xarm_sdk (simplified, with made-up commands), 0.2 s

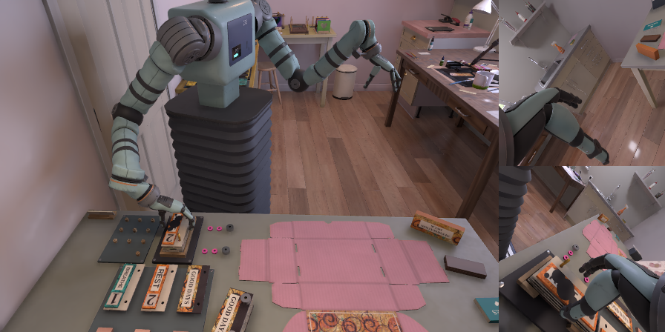R 68 -479 882, 0 0 -100, 94 34 1, 65, tips 13 1 104, 20 78 106, 5 79 106. L 524 184 1116, 0 0 -100, -100 0 0, 81, tips 13 10 103, 18 -89 104, 3 -90 105. Base. Camera 527 -976 1519, -34 75 -57, 92 40 -3
right.set_servo_cartesian([68.0, -479.3, 881.7, 179.7, -0.2, 110.1])
right.set_gripper_position(689)
right.move_thumb(12.9, 0.7, 104.4)
right.move_index(19.6, 78.4, 105.7)
right.move_middle(5.0, 79.0, 105.6)
left.set_servo_cartesian([524.5, 183.6, 1116.2, 179.9, 0.1, -90.0])
left.set_gripper_position(850)
left.move_thumb(12.8, 10.3, 103.3)
left.move_index(17.8, -89.0, 104.3)
left.move_middle(3.4, -89.5, 105.2)
base.move(0.0, 0.0, 0.0)

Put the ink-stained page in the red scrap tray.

right.set_servo_cartesian([67.7, -479.2, 874.1, 179.7, -0.2, 110.1])
right.set_gripper_position(693)
right.move_thumb(12.8, 0.4, 104.6)
right.move_index(19.7, 78.2, 106.4)
right.move_middle(5.1, 79.1, 105.7)
left.set_servo_cartesian([524.2, 183.8, 1116.1, 179.9, 0.0, -90.0])
